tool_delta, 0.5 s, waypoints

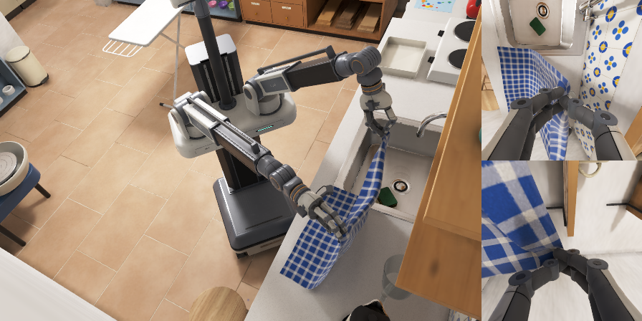R 105 961 466, 58 -1 -81, -1 -100 1, 0, tips 0 1 141, 12 -3 144, -12 2 146. L 289 958 803, 24 93 -30, 82 -35 -45, 0, tips 0 5 144, 12 -4 146, -12 -3 147. Camera 2336, -14 78 61, 98 17 0

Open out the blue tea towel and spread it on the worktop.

R499482502501500500500t500519487i500484490m500479487 L502504521501500501500t500474482i500523487m500524486
